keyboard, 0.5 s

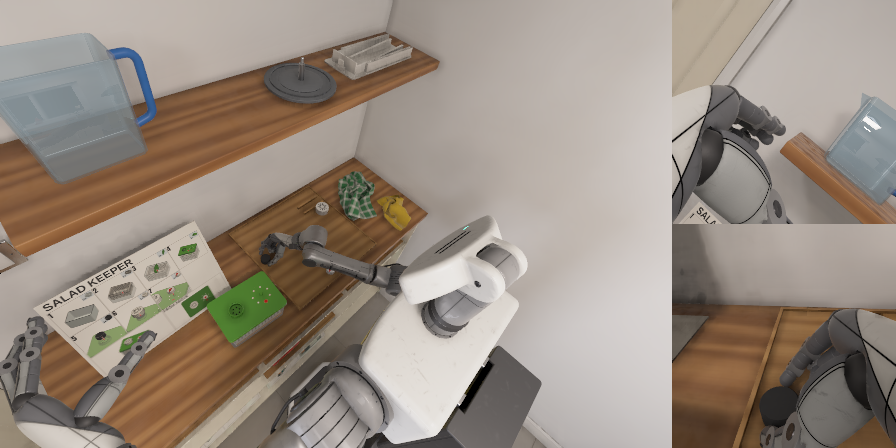R -113 1054 635, -48 79 -39, -63 0 78, 26, tips 14 22 134, 16 81 136, 7 47 80, -11 44 72. L -248 448 136, -10 15 98, 97 24 6, 104, tips 9 10 133, 25 -112 135, 6 -113 135, -11 -113 131. Base. Camera 1083, 12 78 61, 99 -15 0

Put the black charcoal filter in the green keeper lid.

R> x23 thumb 1 9 -2 index 1 -12 -2 middle 0 0 -4 ring 0 0 -3
